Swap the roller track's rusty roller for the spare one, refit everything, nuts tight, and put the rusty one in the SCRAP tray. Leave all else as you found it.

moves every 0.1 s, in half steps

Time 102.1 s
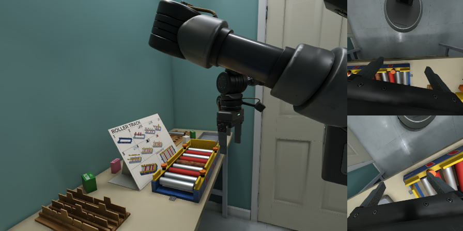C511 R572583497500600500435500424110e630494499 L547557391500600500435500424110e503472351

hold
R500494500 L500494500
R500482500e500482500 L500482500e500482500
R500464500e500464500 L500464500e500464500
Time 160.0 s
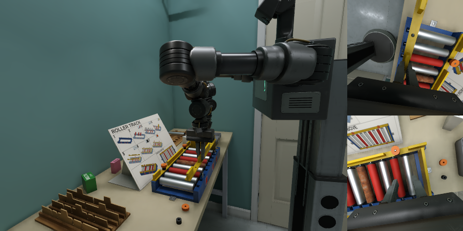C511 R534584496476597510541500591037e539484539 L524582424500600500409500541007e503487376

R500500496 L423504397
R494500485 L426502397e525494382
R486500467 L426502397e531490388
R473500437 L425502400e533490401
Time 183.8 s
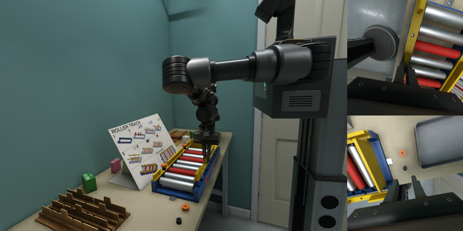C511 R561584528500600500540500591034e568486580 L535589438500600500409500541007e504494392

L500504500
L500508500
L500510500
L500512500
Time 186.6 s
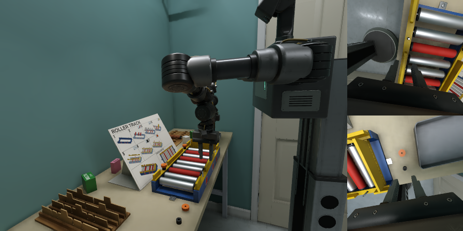C511 R561585528500600500540500591034e568486580 L533586434500600500413500549034e504493389

L451478410500562500500
R499502498 L440496391500576500500
R499508498 L437500382500582500500
R499516498 L437500382500584500500
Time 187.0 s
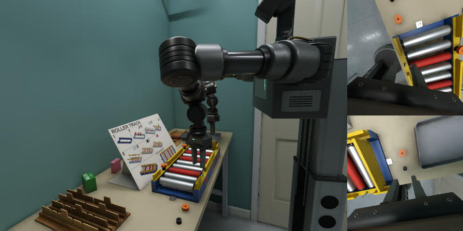C511 R561586527500600500540500591034e568486580 L521584413500600501449499586034e505488365

R501524502 L437500382498584501500
R501532502 L437500384498584501500e542484384
R501540502e496528498 L437500384498586501500
R500542500e496530498 L440508391500586500500
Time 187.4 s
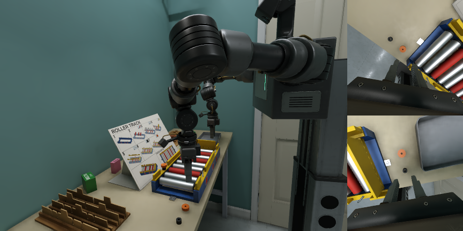C511 R561592528500600500541500591034e568491580 L508584390500600500505500600034e513485340

R500544500e497532499 L443520396500586500500
R501538497 L457546421500564500500
R500534500 L472568447498534501500
R498524501 L486572476
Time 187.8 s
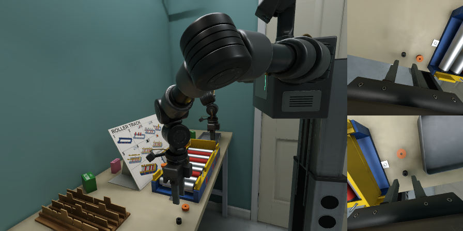C511 R561600527500600500541500591034e567497579 L500595375500600500540500592034e518489329

R501518502 L495564491
R501508502 L499540498501502502500
hold
R502500499
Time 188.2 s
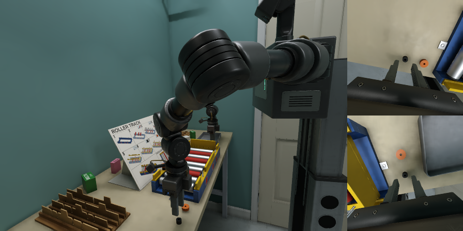C511 R561602528500600500540500591034e567499579 L499602374500600500541500591034e518495329

hold
L501500502
hold
hold
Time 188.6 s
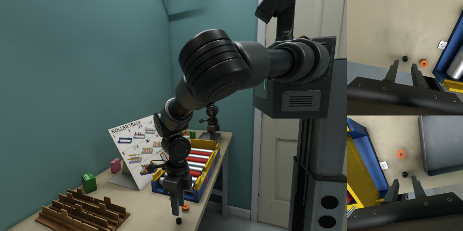C511 R561602528500600500540500591034e567499579 L500602375500600500541500591034e518495329

R500514500500500500496 L500514500500500500496
R502532499 L500532500e500534504
R502546499e509544500 L500546500e500544504
R500548500e515552503 L498548501
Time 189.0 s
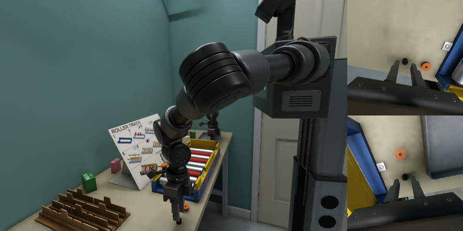C511 R561608527500600500540500591030e568504579 L500608374500600500541500591030e518500330

R500538500 L498538501
R500524500 L501524502
R500512500 L503510501
hold
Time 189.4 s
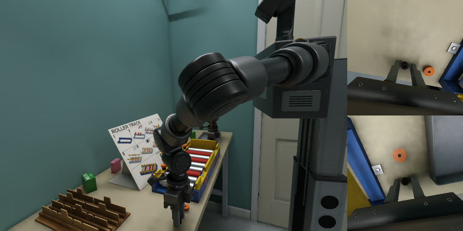C511 R561613527500600500540500591030e569510578 L500613375500600500541500591030e518504331

hold
hold
R500498500500500500481 L498500501500500500481
L500500500
hold
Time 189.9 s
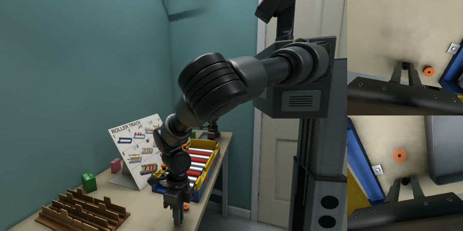C511 R561613527500600500540500591022e569510579 L500613375500600500541500591017e518504331

hold
hold
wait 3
R500482500 L500478500
R500460500 L500452500
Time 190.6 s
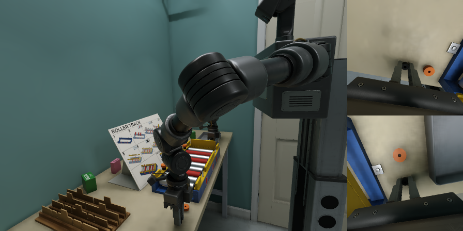C511 R561612527500600500540500591017e569509579 L500612375500600500541500591017e518503331

R500428500 L501414502
R502406496 L506392506
R499394482 L517388525
R495402464e460424470 L531404551e487444517
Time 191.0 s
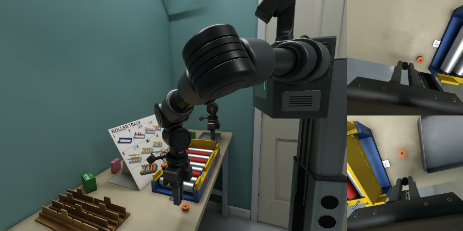C511 R561595526500600500541500591017e568497580 L501592377499600501541500591017e519492327

R491430432e429442437 L548440581e468462553
R485460405 L557474601
R483482385 L565494615
R484494383 L567500614
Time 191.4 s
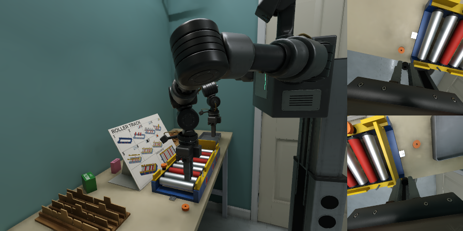C511 R559584509500600500541499591017e552489563 L512584395499600500541500591017e512488341

R486500382 L568500616
R487502392e443502383 L566502608
R491510415e461506407 L553508589e474510612
R492520442498500501500 L537516562e485510580
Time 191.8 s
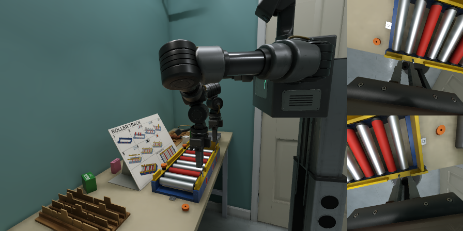C511 R556585488500600501540499591017e540490540 L524585416499600500541500591017e504490366

R496532468 L520530535
R497534486 L509536516
R500526496 L503528505
hold
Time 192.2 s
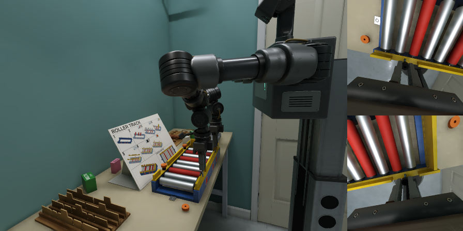C511 R555591484500600500541500591017e538496536 L527591421500600500541500591017e504495372

L502502499
L502500499
hold
hold
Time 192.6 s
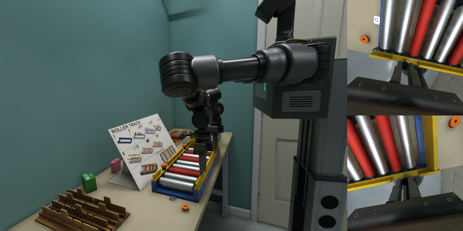C511 R555591484500600500541500591017e538496536 L527591421500600500541500591017e504495372

hold
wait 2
R500502500 L500502500
R500504500500498500500 L500504500500498500500
R500508500500488500500 L499508498500486500500
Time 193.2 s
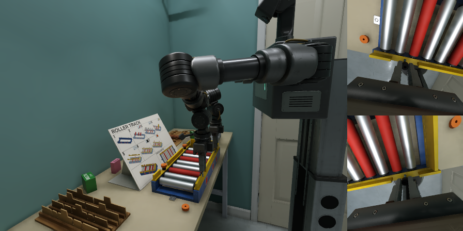C511 R555592484500600500539500592017e538497536 L527592421500600500540500592017e504496372

R502510499500476500500 L500510500500474500500
R502512499500468500500 L500512500500468500500
R500512500500466500500 L500512500500468500500
R500510500500466500500 L500512500500466500500
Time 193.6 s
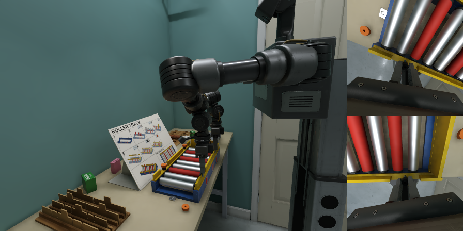C511 R555594484500600500519500598017e538499536 L527594421500600500519500598017e504498372

R500510500500470500500 L500510500500468500500
R500512500500480500500 L500512500500480500500
R501514502 L502512499
R501512502 L502512499
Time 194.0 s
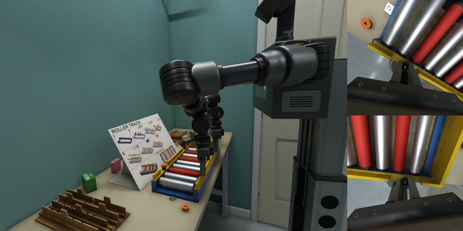C511 R555597484500600500507500600017e539501536 L527597421500600500507500600017e504501371

R500512500 L500512500
R500512500 L500512500
R500512500 L501512502
hold
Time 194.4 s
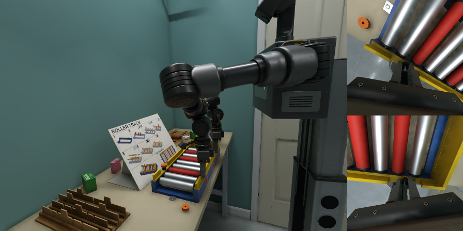C511 R555599484500600500507500600017e539503536 L527599421500600500507500600017e504503372

hold
R502500499500500500513 L500500500500500500513
hold
hold
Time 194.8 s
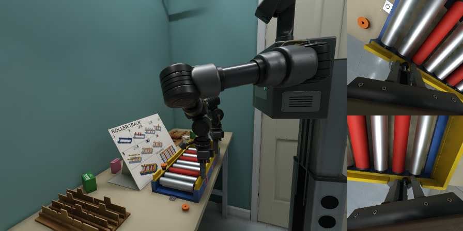C511 R555599484500600500507500600030e539503536 L527599421500600500507500600030e504503372

hold
hold
R500480500 L500494500
R500450500500500500514 L500484500
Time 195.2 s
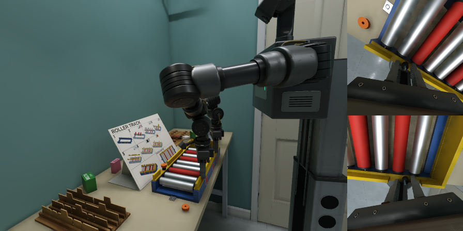C511 R555597484500600500507500600030e539502536 L527598421500600500507500600030e504503372

R499432510500494500500e497432511 L500470500
R496432525500486500500e504428528 L502456499500500500514
R491450553500470500500 L496446493500494500500
R486474584500452500500 L488440484500484500500
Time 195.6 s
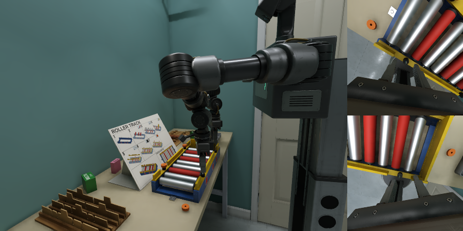C511 R554585491500600500492500600044e540490541 L526589420500600500504500600044e504496371

R482492607500438500500 L474452462500460500500
R481500617500432500500 L457474437499432498500e514468416
R481502617500430500500 L444492414499410498500
R480500615500430500500 L436500400500400500500
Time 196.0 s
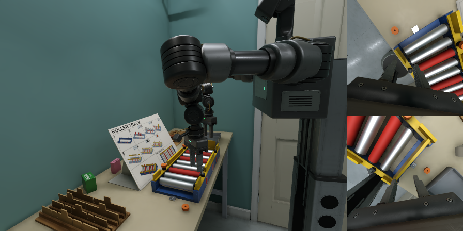C511 R550585514500600500448500585044e553488565 L517584407500600500456500590044e506489355

R482508609500430500500e580496588 L440510403500398500500
R484522601500428500500e568502567 L448522417500400500500
R487546579500444500500 L461544439500426500500
R490572556501470502500 L471570457498462501500
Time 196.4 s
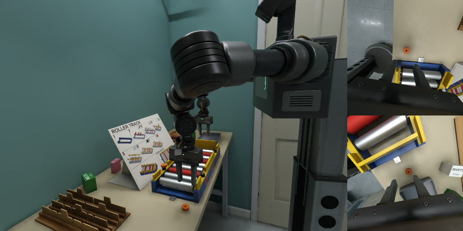C511 R547591532500600499418501557044e568489580 L508590391500600501413500550044e513492338

R493578529 L482578476
R497564511 L491566489
R498538501 L497540499
R502516499500500500500
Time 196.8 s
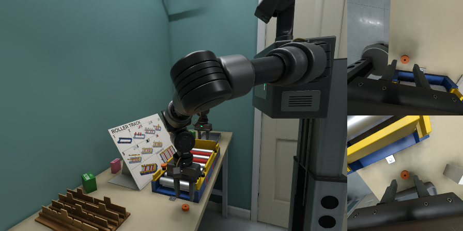C511 R547602535500600500417500556044e569498580 L506602389500600500413500549044e514501338

hold
hold
hold
hold
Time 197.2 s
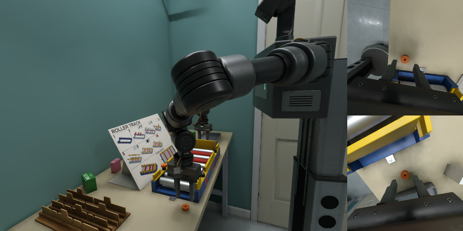C511 R547602535500600500417500556044e569498580 L506602389500600500413500549044e514501338

hold
L502500499
L501500497
hold
hold
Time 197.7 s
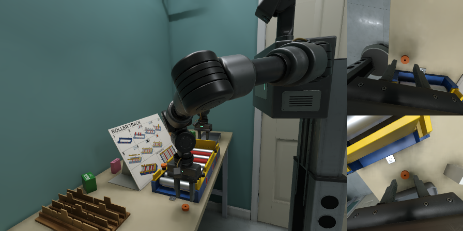C511 R547602535500600500417500556044e569498580 L506602389500600500413500549044e514501337

hold
R500516500500500500496 L500516500500500500496
R502532499 L500532500e498516508
R502546499 L502546499e499526510
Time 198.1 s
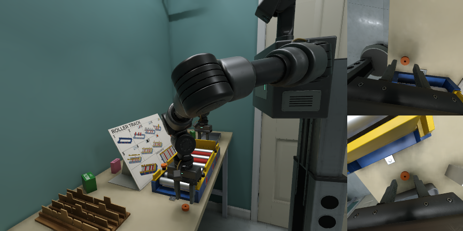C511 R547605535500600500417500556040e569500580 L506605389500600500413500549042e514503338

R501548502 L500548500e499524507
R501538502 L500538500
R501524502 L500524500
R502512499 L500510500
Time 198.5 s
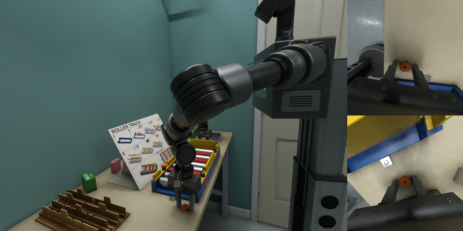C511 R547613535500600500417500556040e568506579 L506613389500600500413500549040e514507340

hold
hold
R500500500500500500481 L500500500500500500481
hold
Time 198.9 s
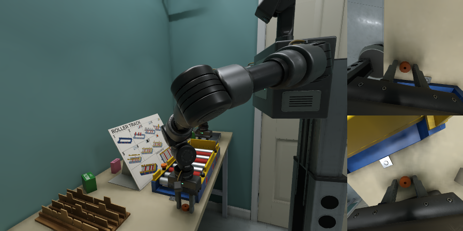C511 R547613535500600500417500556035e568506579 L506613389500600500413500549038e514508340

hold
hold
hold
hold
R500480500 L502486499
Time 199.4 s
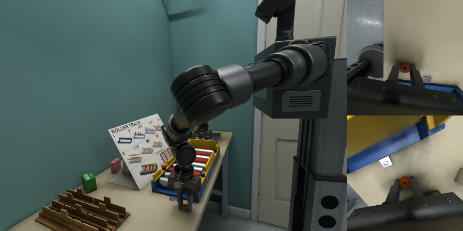C511 R547613535500600500417500556027e568506579 L506613389500600500413500549026e514508340

R500456500 L502470499
R500424500 L500444500
R502402496e500426509 L501426502
R502394483500492500500 L503412505
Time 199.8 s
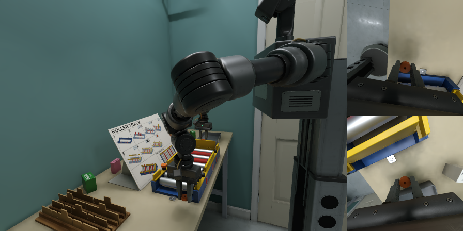C511 R547597535499600500417500556027e569497581 L506601389500600500413500549026e514502338

R505404468500480500500 L508408509500496500500
R508432449502448499500 L514420520500482500500
R510460437502416499500 L521438534499464498500
R512482424499396498500 L528462546499440498500
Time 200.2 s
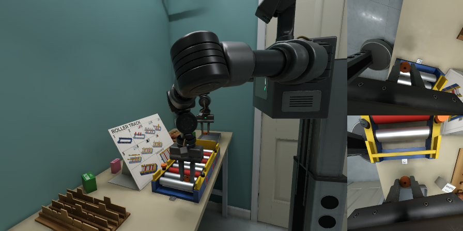C511 R549585524500600500401499516027e564486576 L509586394500600500406500533026e513493338

R513494414499392498500e436496433 L533478555502422499500e476488546
R516500406500390500500e430498418 L540490562502412499500e471480567
R516500403500390500500e432504408 L543496568500410500500e468480581
R516500403499390498500e438506407 L547500570500408500500e472494589
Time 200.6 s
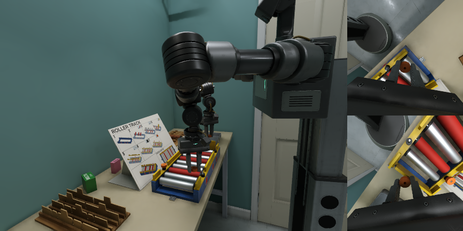C511 R552584505500600500418500443027e550486561 L517584406500600500403499474026e508489351

R516500406499392498500e444504401 L548500572502408499500e476506583
R516500410498394501500 L543502563502416499500e483512572
R514502416498402501500 L534506552502428499500e489514561
R510510437498424501500 L525516536500450500500
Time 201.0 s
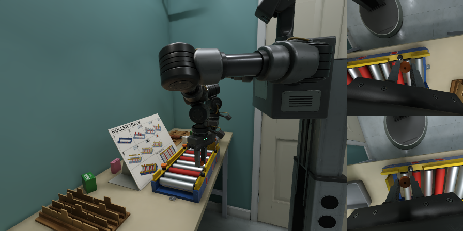C511 R554585488500600500474500403027e540487541 L525585418500600500431500428026e504491366

R507518459500450500500 L517524525500470500500
R504530479500476500500 L510530513
R502536492 L504530507502496499500
R501526497 L500520500
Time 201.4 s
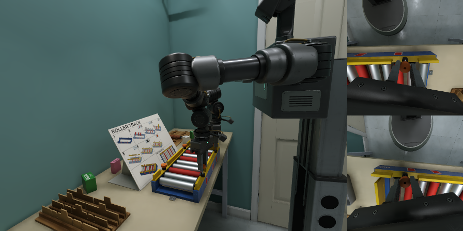C511 R555591484500600500490500400027e538493535 L527591421500600500437500422026e504496371

R500510500500500500500
hold
hold
hold
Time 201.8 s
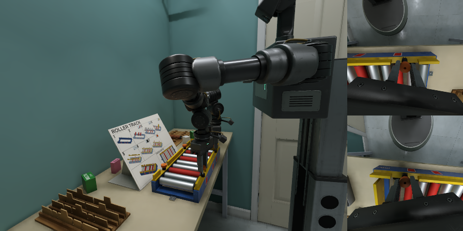C511 R555591484500600500491500400027e538494535 L527591420500600501437501422026e504497370

R500500500
hold
L500500500
R500502500 L503502501
R500506500500506500500 L503506501498506501500
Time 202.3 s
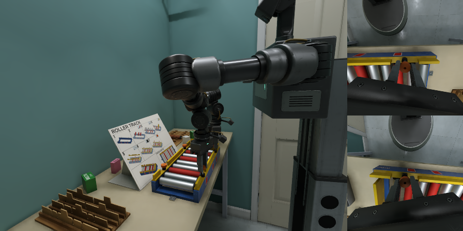C511 R555591484500600500490500400027e538494535 L527591420500600501437501422026e504497370

R500510500500520500500 L502510499498518501500
R498512501500530500500 L500512500500528500500
R498512501500532500500 L500512500500532500500
R500510500500532500500 L502510499500534500500
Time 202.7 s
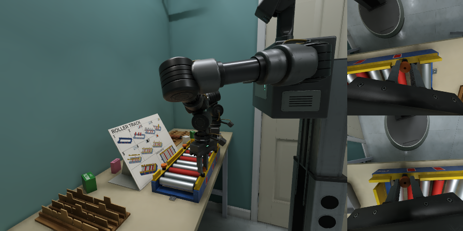C511 R555594484500600500474500403027e538497535 L527594420500600500426500433026e504499371

R502510499500534500500 L502510499500534500500
R500508500500526500500 L500508500500526500500
R500504500500514500500
L500502500500504500500
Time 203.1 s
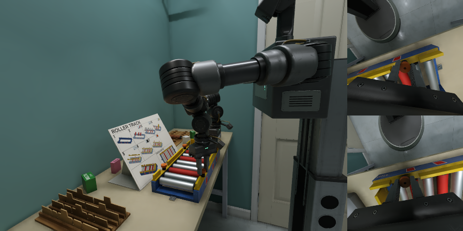C511 R555595484500600500457500410027e538499535 L527595420500600500415500447026e504500371

hold
hold
R500500500500548500500 L500500500500550500500e498488504
R500500500500598500500 L498500501500600500500
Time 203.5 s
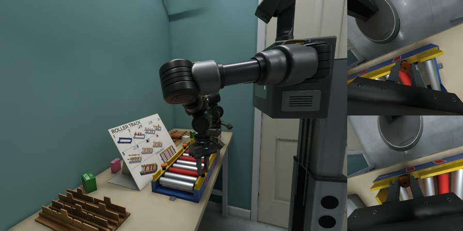C511 R555595484500600500448500415027e538499535 L527595420500600500410500457026e504499371

R502500499500626500500e500504504 L498500501500626500500
R502500499500628500500 L498500501500626500500
R502500499500628500500 L498500501500628500500
R500500500500630500500 L498500501500630500500e499490507
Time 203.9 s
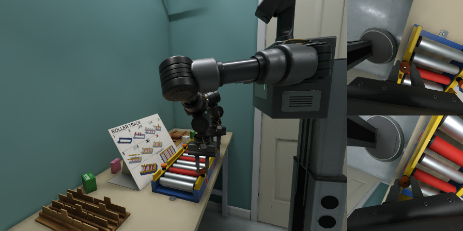C511 R555595484500600500401500486027e539500536 L527595420500600500409500542026e504498372

R500500500500628500500 L498500501500628500500
R499500498500628500500e502506499 L499500503500628500500
R501502497500628500500 L499500503500628500500
R499500498500630500500 L499500503500630500500e499488510
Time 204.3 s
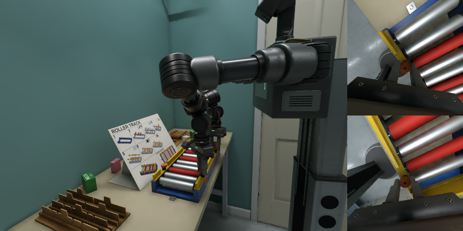C511 R555596484500600500427500569027e539502537 L526595420500600500476500597026e504496373

R499500498500630500500e497486490 L499500503500628500500
R499500498500630500500e493474488 L499500503500628500500
R499500498500628500500 L501500502500628500500
R499500498500630500500 L501500502500630500500
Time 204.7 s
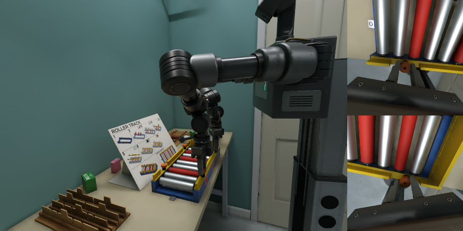C511 R555596484500600500508500600027e538499535 L527595421500600500561500580026e503494375

R499500498500628500500 L501500502500628500500e500486512
R497500499500630500500 L501500502500628500500
R498500501500630500500 L503500501500630500500
R498500501502628499500e500506500 L503500501500628500500
